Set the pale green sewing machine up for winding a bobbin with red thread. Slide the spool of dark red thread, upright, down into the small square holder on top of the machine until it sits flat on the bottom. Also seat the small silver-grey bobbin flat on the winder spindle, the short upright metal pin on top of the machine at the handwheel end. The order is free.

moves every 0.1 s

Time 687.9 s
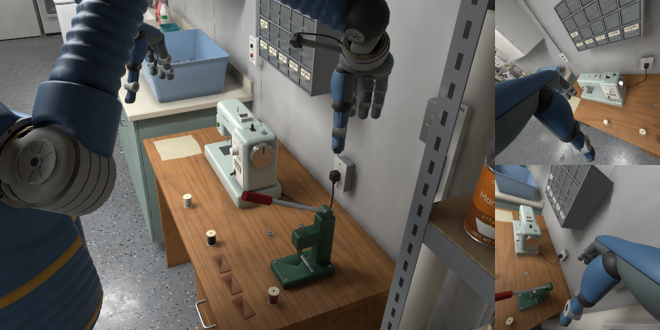C532 R560620477500600500539500592154t526483696i537667699m507668700r478668694e456516466 L433622546500600500461500408154t526517696i537333698m507332700r478331694e319505512

R498498499 L498499499
Re505498496
Re506488485
Re508479474
Re509476468
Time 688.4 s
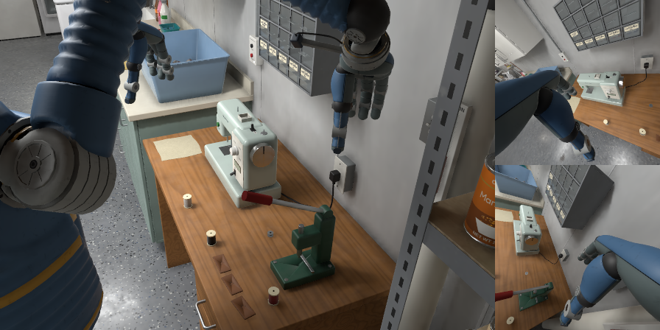C532 R560620477499600499540501592154t526483696i537667699m507668700r478668694e456512461 L433622546500600500461500408154t526517696i537333698m507332700r478331694e319506512

Re510476466
Re511478465 L498498499
Re512480464
Re513482464
Re514484463
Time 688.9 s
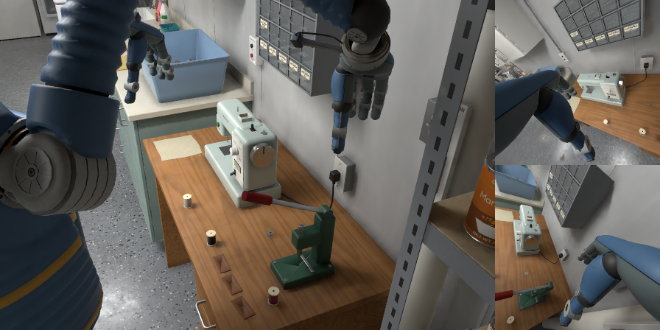C532 R560620477499600499540501592154t526483696i537667698m507668700r478668694e459501445 L433622546500600500461500408154t526517696i537333698m507332700r478331694e319506512

Re515485463
Re516487463
Re517489463
Re518491464
Re519493464
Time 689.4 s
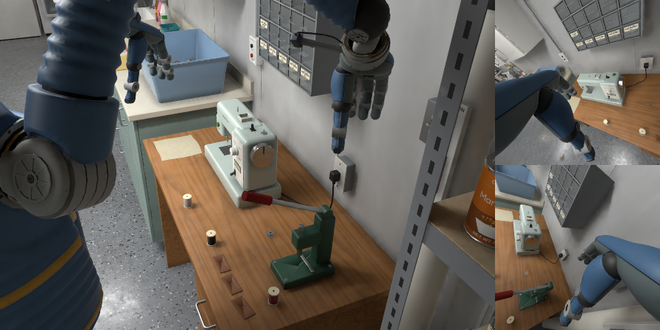C532 R560620477499600499540501592154t526483696i537667698m507668700r478668694e464494427 L433622546500600500461500408154t526517696i537333698m507332700r478331694e318506512

Re519495465
Re519497466
Re519499468
Re520500469
Re520501471
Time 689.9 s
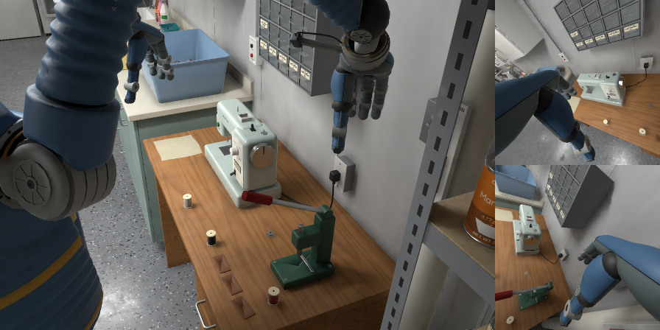C532 R560620477500600499540501592154t526483696i537667698m507668700r478668694e469492412 L433622546500600500461500408154t526517696i537333698m507332700r478331694e318506512

Re520503472
R501500498501501500500t500506502i500494501m500493500r500493500e521505475
R507507495501504499500t500511502i500489501m500488500r500488500e524508479
R517516490502509499500t500511501i500487500m500488500r500488500
R528527485503514499500t500512500i500488500m500488500r500488500
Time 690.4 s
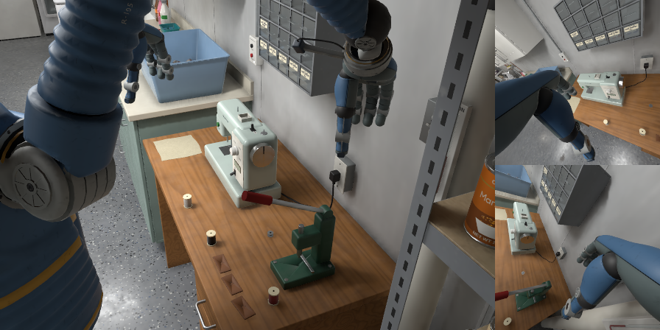C532 R564624475500600500546500589134t527495698i537653700m507655700r478655694e476493400 L433622546500600500461500408154t526517696i537333698m507332700r478331694e318506512

R537534481504518499500t500510499i500488500m500488500r500488500
R543540479504520499500t500511500i500487500m500488500r500488500e546524487
R544543478504521498500t500512500i500488500m500488500r500488500e550528481
R544544477503521497500t500512500i500488500m500488500r500488500e553533476
R541544477503521497500t500511500i500488500m500488500r500488500
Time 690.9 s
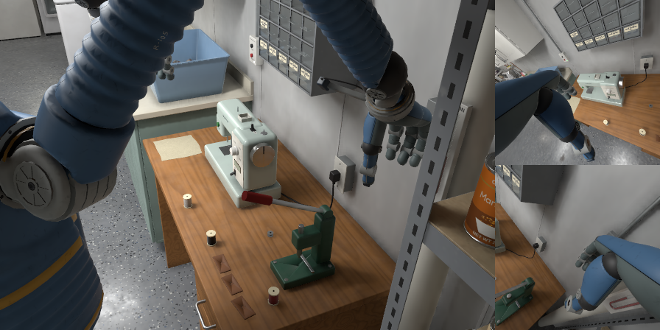C532 R583643467501600505570496571094t527514698i537632700m507635700r478635694e493502394 L433622546500600500461500408154t526517696i537333698m507332700r478331694e318506512

R537545478503522497500t500510500i500488500m500488500r500488500
R531545479503523497500t500510500i500495500m500488500r500489500e555550454
R524545481503523497500t500510500i500495500m500495500r500495500e552555454
R521550476506524500500t500499500i500499500r500496500e548556465
R517556472510525504500t500507499i500492499m500497499e544555471
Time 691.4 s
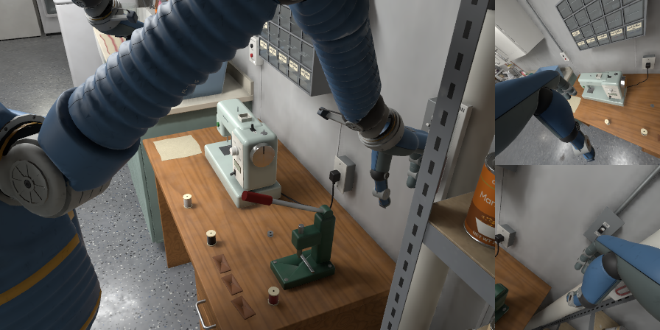C532 R594658464516599500587486548073t527524698i537623700m507623700r480624694e512518380 L431622547500600500461500408154t526517696i537333698m507332700r478331694e318505512

R512560467513526507500t501519497i500486498m500492498e537548483
R506561463515529510500t502532494i500481497m500489498e531543490
R502501496500500500500t499496501i500505501m500501501r498495500e502502509 L503498495
R503491495501497501500r496492501e499499500
R504480496r494489501
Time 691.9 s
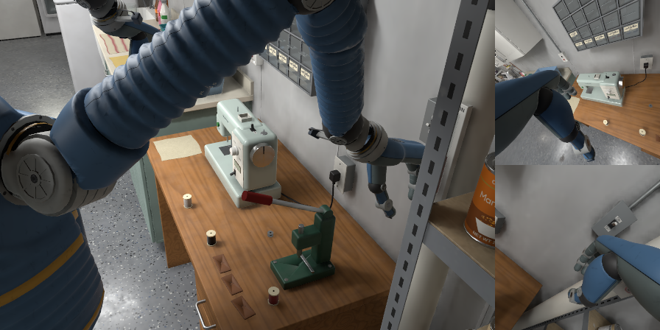C532 R596665464525596492586482547062t526532698i537619700m508620699r484625694e516522388 L434622546500600500460500408154t526517696i537333698m507332700r478331694e319505511

R499495492r496493500 L496496497
R500499494r493491499 L492499503
R500500497r493489499
R499500499r494488498 L494500505
R499500497r494488498
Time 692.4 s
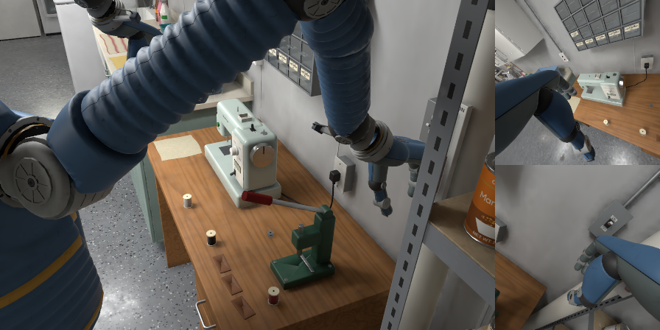C532 R596664465522598497588482545066t526529698i537620700m507621699r479625694e517523384 L433622547500600500461500408154t526517696i537333698m507332700r478331694e318505512

R499500496r494487498 L498498499
R499500494 L499498497
R499500494r497488498
R499500494r499488498
R499500495r499488498
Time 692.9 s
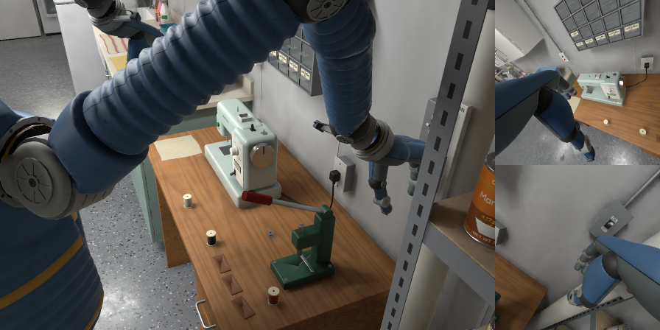C532 R596664466521598499588482544066t526529698i537620700m507621699r475622694e517523384 L433622546500600500461500408154t526517696i537333698m507332700r478331694e318505512

R499500496 L498498499
Rr500489498
R497500497t501504500i500496500m500496500r502490499
R490501503t501505500i500495500m500495500r503493500
R482503511i500495500m500495500
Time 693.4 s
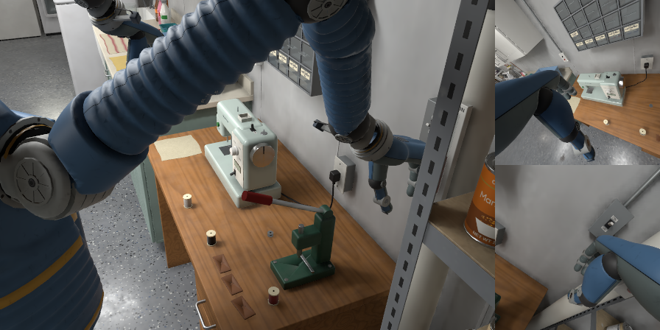C532 R595664467520598498589482542058t527533698i537616700m507616699r478615693e517523385 L433622546500600500461500408154t526517696i537333698m507332700r478331694e318505512

R471506521t500504500i500497500m500497500r501498500
R463508529t500506499i500497499e505506532
R456513530t501516497i500491498m500496499
R452518525t500501500i500499500m500499500
R451522514500500501500t499495501i500503501
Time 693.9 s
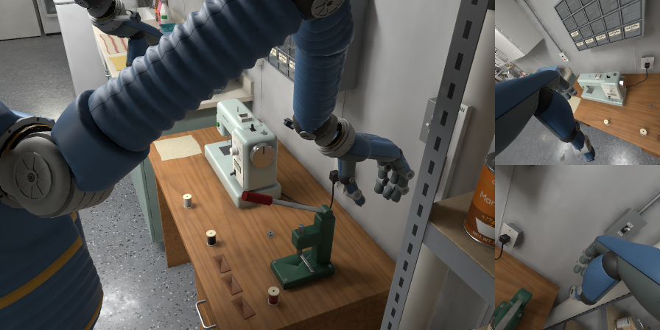C532 R578670479521598498590481540045t527541697i537610699m507613699r478615693e519525395 L433622547500600500461500408154t526517696i537333698m507332700r478331694e318505512

R452525503501501501500
R453528493503504502500
R455531487505506503500e518527506
R457532482505506504500
R458533480504505504500 L498499500
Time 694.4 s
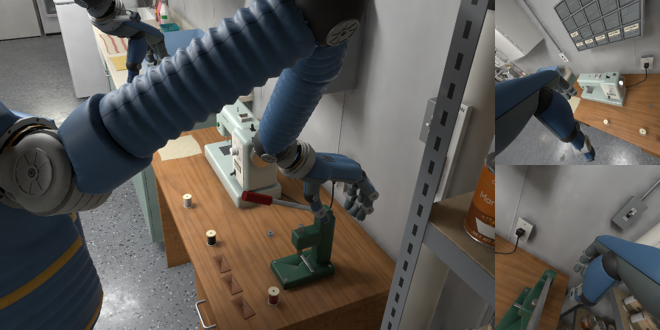C532 R559683476520598502592480533052t526536698i537614699m507613699r478615693e525534398 L433622546500600500461500408154t526517696i537333698m507332700r478331694e318505512

R459533478503505504500
R459533477502505503500
R459533476502505503500
R459533477502505503500
R460534478504506503500
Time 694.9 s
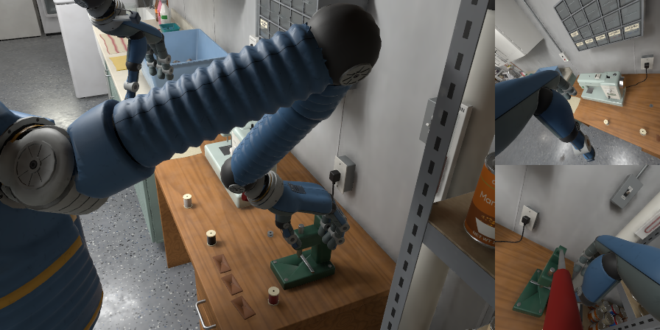C532 R541698467518598504595481524052t526536698i537614699m507613699r478615693e533549401 L433622546500600500461500408154t526517696i537333698m507332700r478331694e318506512

R462535480504508504500e514543518
R463536483505508504500e512545522
R466537487504508504500
R467538490504508504500
R469539493504507504500
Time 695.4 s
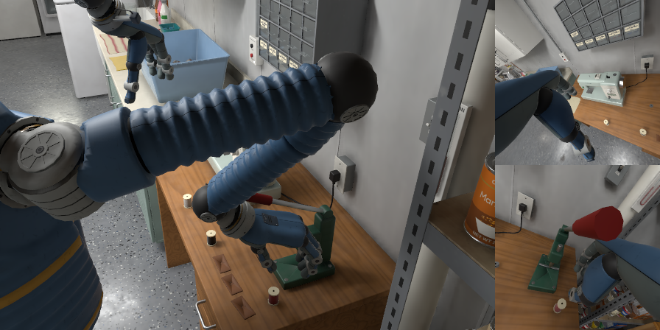C532 R526714461516598509598483510052t526536698i537614699m507613699r478615693e538569412 L433622546500600500461500408154t526517696i537333698m507332700r478331694e318505512

R472538497504507504500
R475536499504506504500e501545518
R481531501504505503500e504545502
R485525501504504503500e506542488
R491515501503503502500e506529485
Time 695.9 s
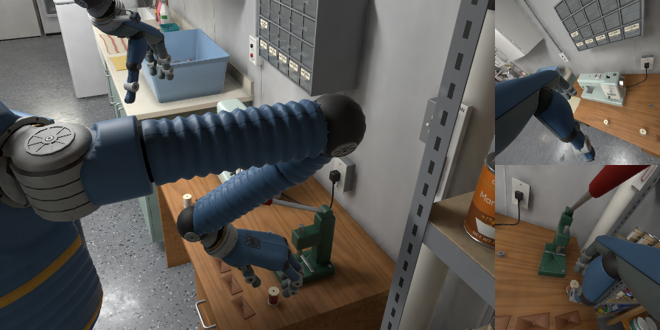C532 R517729461515598513599485500052t526536698i537614699m507613699r478615693e538591421 L433622546500600500461500408154t526517696i537333698m507332700r478331694e318505512

hold
hold
hold
hold
hold
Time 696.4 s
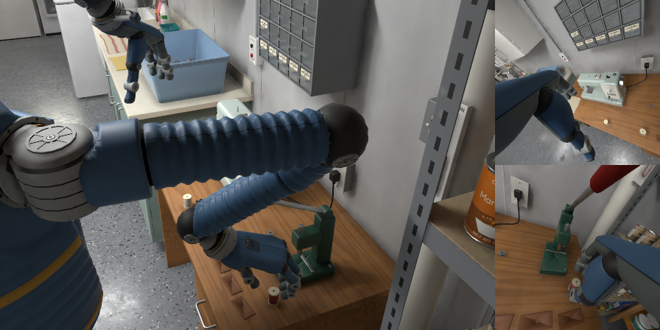C532 R516730462514598514599486499052t526536698i537614699m507613699r478615693e539594418 L433622546500600500461500408154t526517696i537333698m507332700r478331694e318505512

hold
R498498499
R498497499
R497497499
R498497499
hold
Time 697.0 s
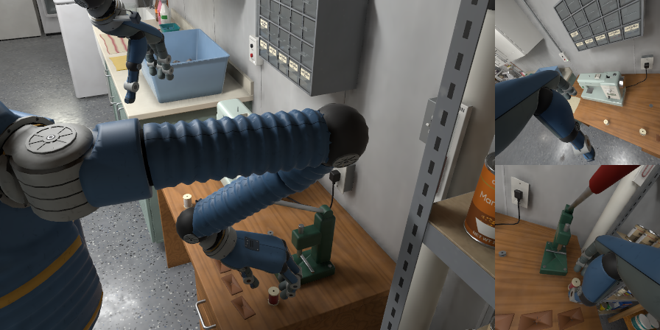C532 R516729461514598514599486499052t526536698i537614699m507613699r478615693e539594418 L433622546500600500461500408154t526517696i537333698m507332700r478331694e318505512

hold
R502503502t500505500i500496500m500496500r500495500
R505509504
R506516505t501500500i500501500m499500500
R504518503t500502500i500499500m500499500e499514503
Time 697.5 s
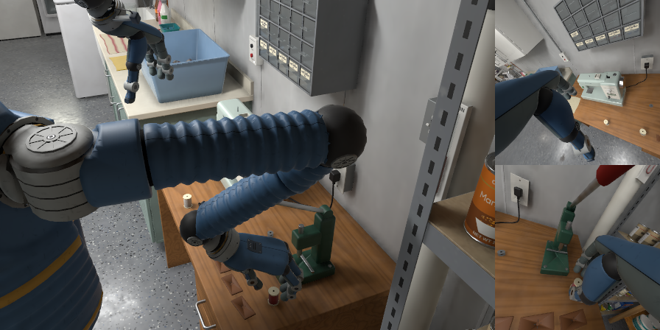C532 R518734463513598514599487499047t527539698i537612700m507611699r478610693e539595419 L433622546500600500461500408154t526517696i537333698m507332700r478331694e319505512

R501517501t500501500i500498500e500514501
R499513500t500502500i500498500m500499500e500513500
R499507499t500505499i500497500m500498500e501506499
R498502499t500501500i501500500m499500500
Rt500503500i500498500m500499500
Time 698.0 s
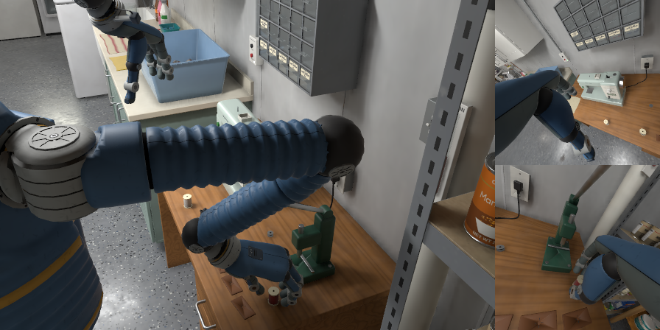C532 R518739463514598514599486499040t527543697i537609699m507609699r478610693e539600420 L433622546500600500461500408154t526517696i537333698m507332700r478331694e318506512

Ri500497500m500496500r500496500
Rt500503500i500496500m500495500
Rt500503500i500496500m500495500r500496500
Ri500496500m500495500r500496500
Rt500503500i500496500m500495500r500496500
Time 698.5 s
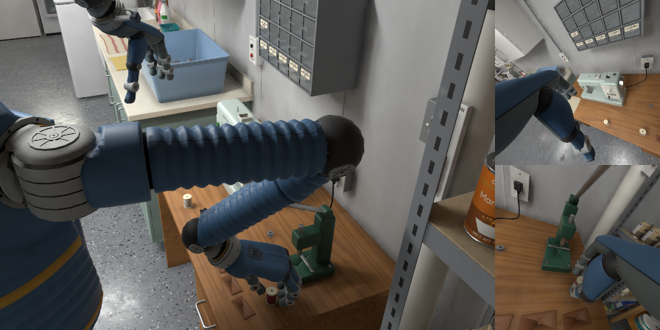C532 R518738463513598514599487499030t527547698i537602700m507602699r478604693e539600420 L433622546500600500461500408154t526517696i537333698m507332700r478331694e318506512

Ri500496500m500495500r500496500
Rt499503500i500496500m500495500r500496500
Rt499503500i500496500m500495500r500496500
Rt500498500i500495500m500501500r500496500
Rt500498500i500495500r500496500
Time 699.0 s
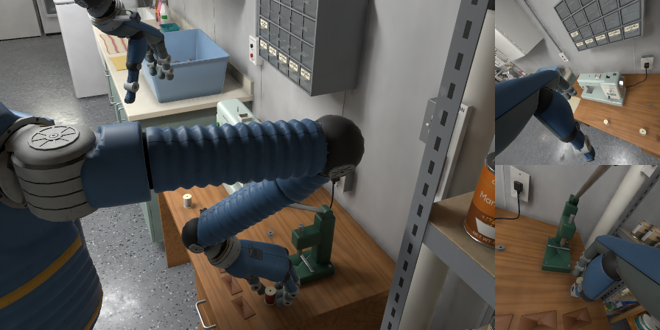C532 R518738463513598514599487499024t527547698i537596700m507598700r478597693e539600420 L433622546500600500461500408154t526517696i537333698m507332700r478331694e318506512

Ri500495500r500496500
Ri500495500r500496500
Ri500495500r500496500
Ri500495500r500496500
Ri500495500r500496500
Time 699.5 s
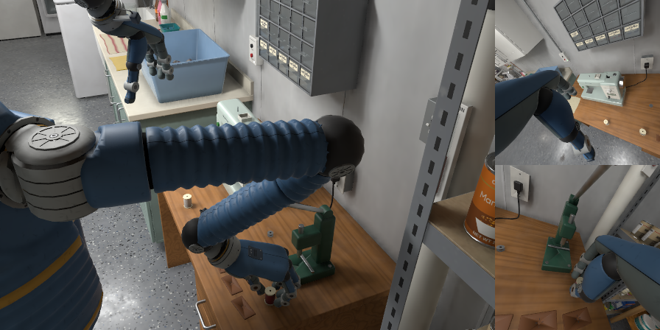C532 R518738463513598514599487499021t527546698i537588700m507599700r478591693e539600420 L433622546500600500461500408154t526517696i537333698m507332700r478331694e318506512

Rt500502500i500499500m500499500
Rt500506499i500499499m500498499r500498500
Rt500504500i500498500m500496500r500497500
Rt500501500i500499500m500499500r500499500
Rt500504499i500498499m500499499
